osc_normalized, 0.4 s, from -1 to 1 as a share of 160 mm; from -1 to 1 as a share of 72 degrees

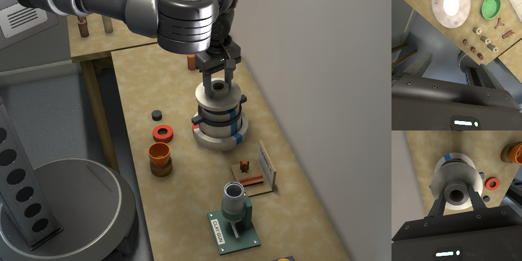R 379 -503 928, 0 0 -100, -98 18 0, 52. L 442 395 1102, 0 0 -100, 0 -100 0, 110. Base. Camera -279 -1209 1745, 44 55 -71, 75 -66 -4

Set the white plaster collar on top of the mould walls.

[0.018, -0.011, -0.111, 0.000, 0.000, 0.000, 0.23, 0.000, 0.000, 0.000, 0.000, 0.000, 0.000, -1.00, 0.000, 0.000, 0.000]
